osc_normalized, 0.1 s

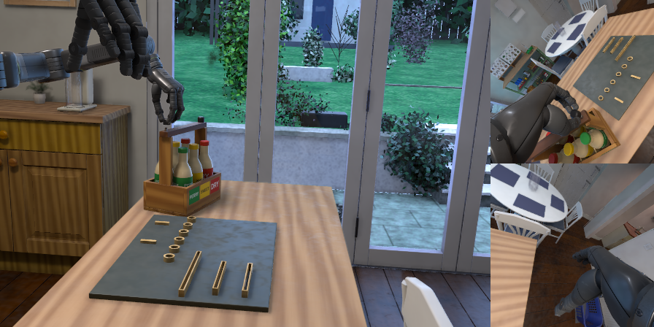R 594 -286 461, 0 0 -100, 94 -34 0, 96, tips 15 -12 123, 21 106 124, 4 106 125, -13 107 122, -28 104 102. L 388 486 279, 1 0 -100, -96 26 -1, 13, tips 15 -33 124, 23 -61 125, 6 -62 125, -10 -43 56, -22 -42 51. Base. Camera 898 -899 494, -19 96 -23, 98 21 4

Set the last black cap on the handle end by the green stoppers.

[0.000, 0.000, 0.000, 0.000, 0.000, 0.000, -1.00, 0.000, 0.000, 0.000, 0.000, 0.000, 0.000, 0.000, 0.000, 0.000, 0.000, 0.000, 0.000, 0.000, 0.000, 0.000, 0.002, -0.001, 0.000, 0.000, 0.000, 0.000, 0.99, 0.000, 0.000, 0.000, 0.000, 0.000, 0.000, 0.000, 0.000, 0.000, 0.000, 0.000, 0.000, 0.000, 0.000, 0.000, 0.000, 0.000, 0.000]
